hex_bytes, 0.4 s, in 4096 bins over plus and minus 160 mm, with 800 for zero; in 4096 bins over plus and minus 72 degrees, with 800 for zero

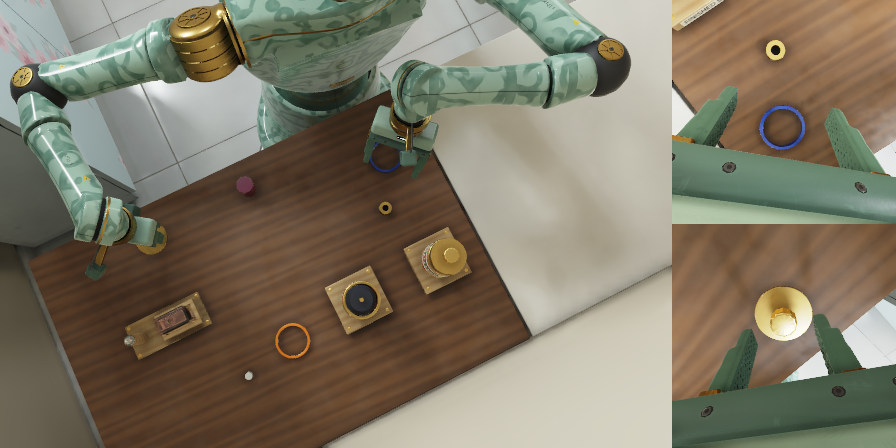R -383 1072 125, -1 100 -1, -99 -1 16, 56. L 109 1016 259, -12 93 -35, -95 0 32, 86. Base. Camera 1924, 0 99 14, 100 0 0

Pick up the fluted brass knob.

7F77F694C8008008007E5800800800800800800388800800800
